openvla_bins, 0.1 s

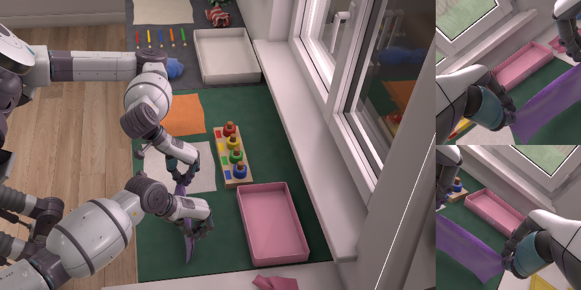R -71 242 1393, -1 71 70, 96 -18 20, 0, tips 22 49 152, 30 67 155, 6 65 152. L -107 105 1535, -2 72 69, -100 3 -6, 0, tips 22 -48 154, 31 -66 156, 5 -62 154. Base. Camera 1287, 4 -72 -69

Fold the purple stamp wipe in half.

126 128 127 128 128 128 1 128 128 128 128 128 128 128 128 128 126 127 127 128 128 128 0 128 128 128 128 128 128 128 128 128 128 128 128
